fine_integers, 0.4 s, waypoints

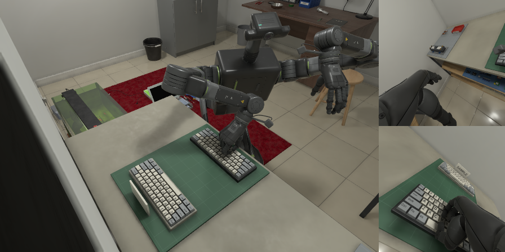R 470 -158 31, 2 -1 -100, 49 -87 2, 4, tips 17 33 106, 18 60 108, 6 43 68, -10 41 61, -22 40 55. L 458 172 243, 0 0 -100, -100 0 0, 96, tips 15 12 123, 21 -106 124, 4 -106 125, -13 -107 122, -28 -104 102. Base. Camera 1112 -401 754, -75 9 -65, 13 99 -2
47033,-15783,3140,30201,7976,170,394,1750,3268,10632,1805,5983,10811,633,4341,6843,-972,4102,6088,-2155,4042,5511,45795,17197,24316,-22225,22174,-38,9600,1508,1200,12309,2109,-10566,12423,399,-10621,12530,-1253,-10690,12154,-2814,-10438,10221,0,0,0

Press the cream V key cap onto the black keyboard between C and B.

46808,-15955,3540,30227,8008,156,640,1749,3068,10637,1803,6187,10822,626,4340,6894,-979,4118,6105,-2127,4041,5506,45778,17169,24319,-22220,22178,-44,9600,1508,1200,12309,2109,-10566,12423,399,-10621,12530,-1253,-10690,12154,-2814,-10438,10221,-13,20,-1
